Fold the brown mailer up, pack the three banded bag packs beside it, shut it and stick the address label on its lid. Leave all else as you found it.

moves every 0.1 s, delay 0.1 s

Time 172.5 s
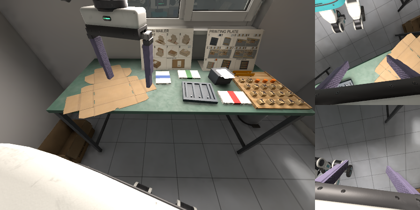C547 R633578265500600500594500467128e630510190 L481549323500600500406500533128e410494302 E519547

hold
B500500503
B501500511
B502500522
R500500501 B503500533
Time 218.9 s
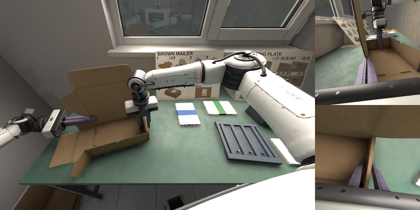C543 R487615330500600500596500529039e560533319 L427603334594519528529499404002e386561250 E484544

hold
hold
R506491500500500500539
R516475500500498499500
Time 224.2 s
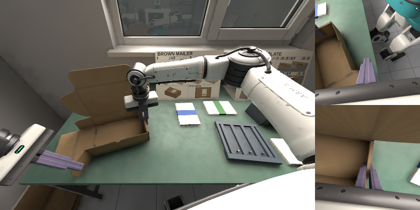C543 R488609331500600500596500530009e561530319 L440601278550587501494505400000e369535212 E484544

L485526505502502501500
L464516513504505500500e499500495
R499503501 L452514521505507499500
L462513524504508497500
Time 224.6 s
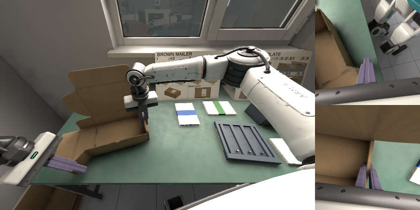C543 R487609331500600501596500529009e560530319 L432611282547588503488510401000e368537214 E484544

L473513526503507498500
L490508534505508497500
L502504536506508498500
L513500535507508498500
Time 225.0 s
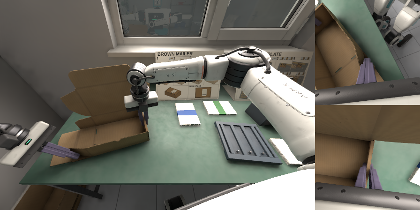C543 R487609331500600500596500529009e561531319 L422613294550586504475519405000e370538221 E484544

L522497530508508498500e506499526
L530498522508507498500
L535499511508507499500
L537500500508508498500
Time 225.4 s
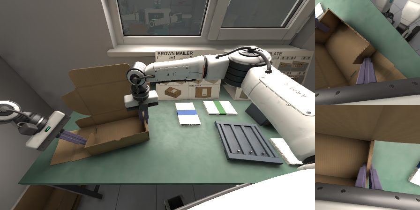C543 R488609331500600500596500529009e561530318 L431612307553584507465529411000e373538233 E484544

L533500492507508498500
L524501488506506499500
L514501490504504499500
hold
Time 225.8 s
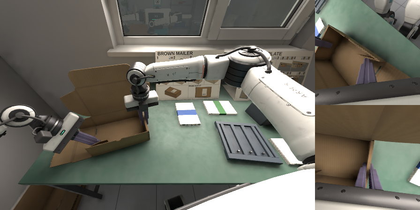C543 R488609331500600500595500530009e561530318 L445612304556583510455539420000e373540233 E484544

L492500505502500499500
L473499517504499498500
L458499522506499498500
L451500518507498498500
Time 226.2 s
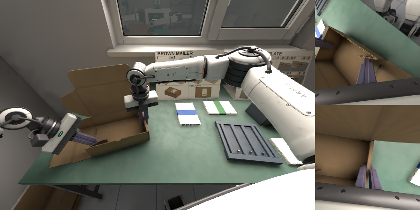C543 R488609331500600500595500530009e561530318 L441612307557581513455544422000e372541231 E484544

L449499511508498498500
L447499505508499498500e496500482
L448500506507499498500e498500489
L452501517508498498500
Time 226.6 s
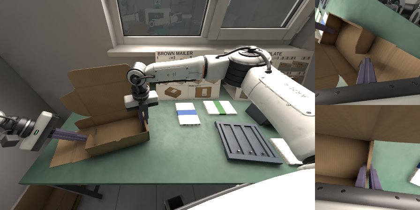C543 R488609331500600500595500530009e561530318 L418612312560577523459554427000e371542224 E484544

L461502529508498498500
L473502540507498498500
L492502544507498498500
L516502541508498499500
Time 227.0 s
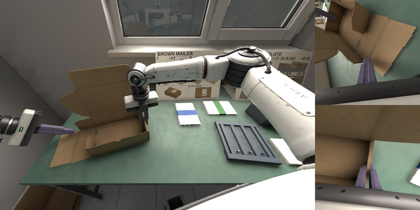C543 R488609331500600500595500530009e561531319 L401613324562571533463564432000e373546231 E484544

L528502521508499500500
L526501483506499502500
L523499460506499503500e484488449
L529499462506500503500
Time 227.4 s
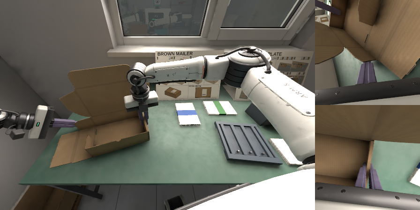C543 R488609331500600500595500530009e561530318 L409613331562567541464570439000e373548231 E484544

L537500475506501503500
L541500491506501504500
L540501504506500504500
L537500518506500503500
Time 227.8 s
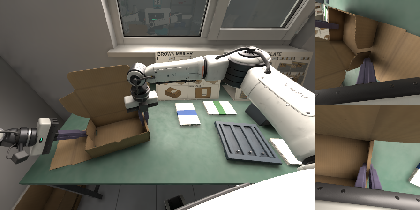C543 R488609331500600500595500531009e561531319 L423613320557566548460574446000e370545218 E484544

L530500525506501503500
L519499525505501503500
L508500519504500502500e504499518
L502499510
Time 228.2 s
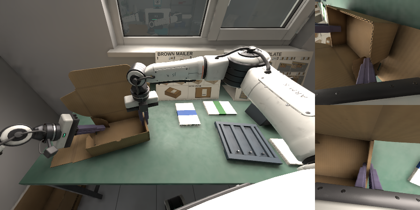C543 R488609331500600500596500530009e561531318 L436613329554565553456576453000e372546227 E484544

L497499497
L485497478
L473495463
L466493462499500498500
